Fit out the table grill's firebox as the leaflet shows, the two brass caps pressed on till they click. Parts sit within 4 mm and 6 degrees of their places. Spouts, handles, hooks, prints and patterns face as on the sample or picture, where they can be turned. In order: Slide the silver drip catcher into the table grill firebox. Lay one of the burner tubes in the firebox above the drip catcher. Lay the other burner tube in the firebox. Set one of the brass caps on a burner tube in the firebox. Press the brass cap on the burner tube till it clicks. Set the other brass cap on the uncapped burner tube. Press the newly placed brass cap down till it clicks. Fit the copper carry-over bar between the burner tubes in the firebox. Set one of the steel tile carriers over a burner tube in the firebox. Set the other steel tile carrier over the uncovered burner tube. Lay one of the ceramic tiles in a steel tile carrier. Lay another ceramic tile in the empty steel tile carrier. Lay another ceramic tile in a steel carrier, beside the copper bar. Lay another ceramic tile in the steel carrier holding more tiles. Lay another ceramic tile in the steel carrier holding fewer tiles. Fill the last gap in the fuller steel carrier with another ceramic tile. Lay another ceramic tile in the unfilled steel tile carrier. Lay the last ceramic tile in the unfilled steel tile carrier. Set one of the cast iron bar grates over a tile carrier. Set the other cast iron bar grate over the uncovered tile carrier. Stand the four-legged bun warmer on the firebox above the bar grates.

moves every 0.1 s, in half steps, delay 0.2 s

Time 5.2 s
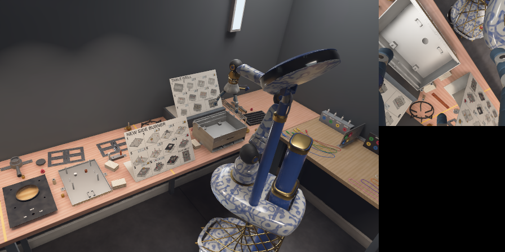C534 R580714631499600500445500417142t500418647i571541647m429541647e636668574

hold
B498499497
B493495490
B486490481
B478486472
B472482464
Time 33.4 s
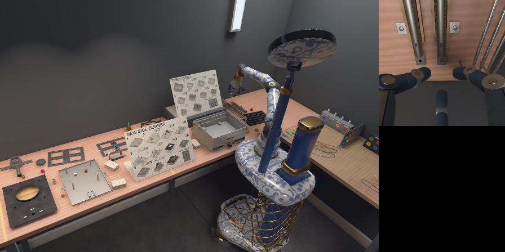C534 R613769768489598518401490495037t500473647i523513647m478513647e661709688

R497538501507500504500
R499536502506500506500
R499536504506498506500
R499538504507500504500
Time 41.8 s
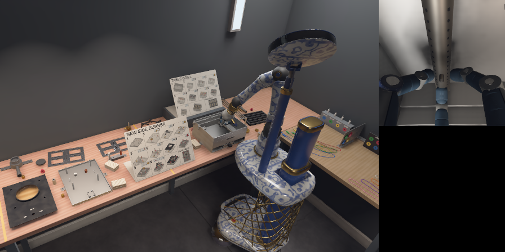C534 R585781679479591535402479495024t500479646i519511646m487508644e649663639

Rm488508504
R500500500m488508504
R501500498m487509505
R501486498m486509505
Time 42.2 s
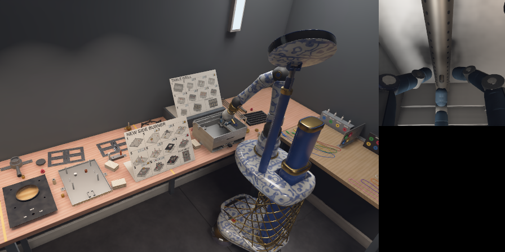C534 R586781679479591535402479495031t500475646i522513647m483509644e649663639

R499464502m487510504
R498442506m489509503
R498426506m501500500e556498479
R504420514498500499500m507495499
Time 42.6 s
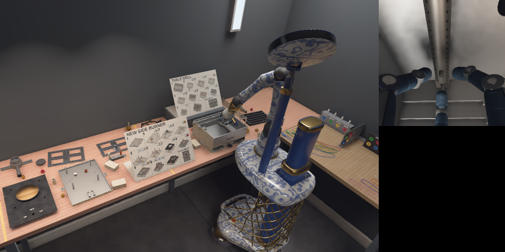C534 R586778679479591535402479495039t500475646i522513647m473516648e650661635

R512424540496500499500m508494498
R522446565495500496500
R531480584493500496500e535526552
R537506595493498496500e525532563
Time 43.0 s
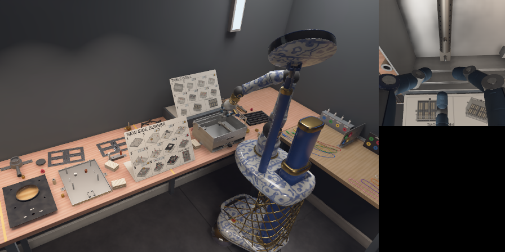C534 R586762683479592534402480496037t500475646i522513647m475515648e664663635

R540518600493498496500e521536568
R539518598494500494500e517540567
R539518598494500494500
R541518598494500494500
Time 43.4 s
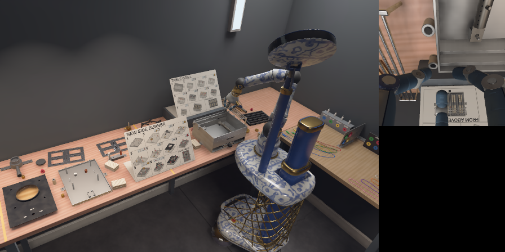C534 R594761702482594528402482495036t500475646i522513647m477513647e671670649

R540518600494498494500
R538518599494498494500
R538518599494500494500
R541516598496500494500
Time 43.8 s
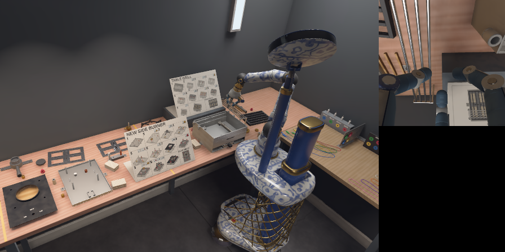C534 R603765723485597521401486495036t500475646i522513647m477513647e674681663

R540516600496500494500
R538518599494500494500
R538518599494500494500
R539518598494498494500
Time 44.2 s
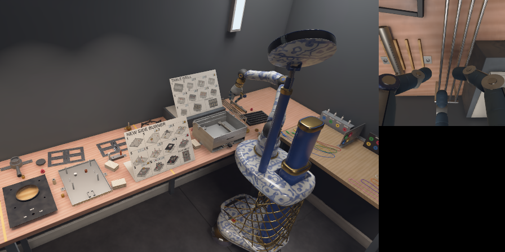C534 R612768744489598516401489495036t500475646i522513647m478513647e673694676

R536516593496498494500
R530516580496500494500
R522512558
R513506536499500496500
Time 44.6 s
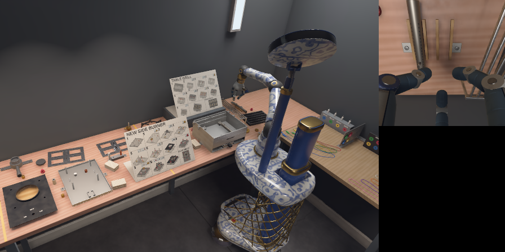C534 R620772764492599509400492494036t500475646i522513647m478513647e663709687

R507502517
hold
hold
hold
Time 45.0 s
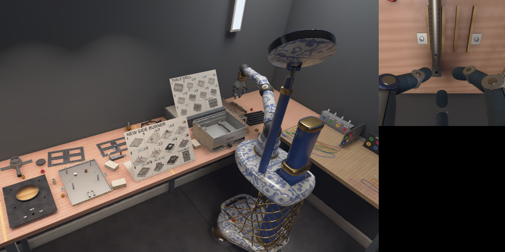C534 R623774773494600507400494493036t500475646i522513647m478513647e652718692

R500516506509502505500t500499500i501500500
R502536513518502510500
R504552518525500515500
R502564520528500518500
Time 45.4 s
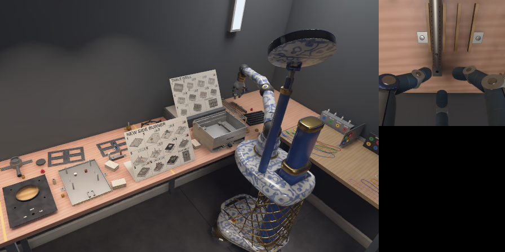C534 R623775774493599510400494494036t500474646i522513647m478513647e655717691

R500560513522500516500
R501548504511500510500
R499538502
R500528500
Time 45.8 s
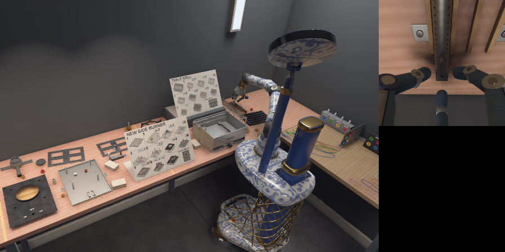C534 R624787778483595527401485493037t500474646i523513647m478513647e670718689

R500516500
hold
Rt500499501
hold
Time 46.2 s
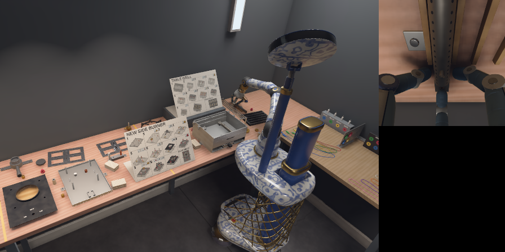C534 R624793778482594528402483492036t500474646i522513646m478513647e671720690

R500506500t500501501i498498500m503498500
R500504500t500506501i494496500m505497500
Rt500504500i496497500
R500504500500500500500t500505500i496498500m505497500
Rt500504500i496497500m505497500
R501502498t500501499i498498499m503498498
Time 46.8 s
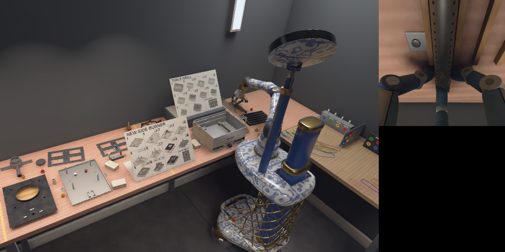C534 R624793778482594528402483492027t500479647i519511647m481511647e671720689

Rt500505497i492495496m508496495
Rt500509495i487492493m513493493
R500498500i489492494m510495495
R500480500t500509496i488490493m507497497
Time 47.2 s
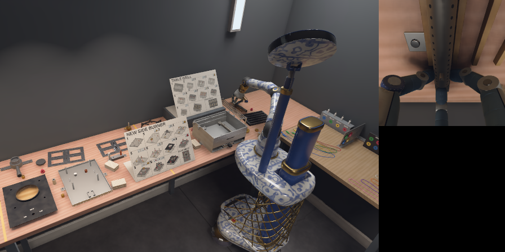C534 R624793778482594529402483492022t500481646i517510646m484509646e672720689

R500456500t500508497i489491494m504499499
R498428499t500506497i492492495m501500500
R497408497
R491400484t500507497i491491494m502500500
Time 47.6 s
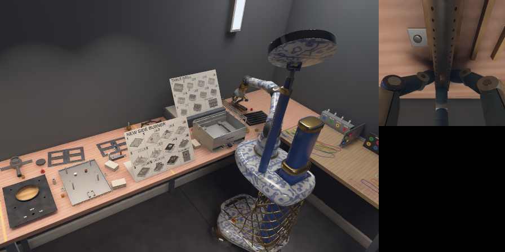C534 R624789778482594529402483492018t500482645i516510646m488507644e671718689

R484402465t500508496i490490493m503499499
R473422442t500510496i489489492m505498498
R462446424i488488492e515430456
R455466409
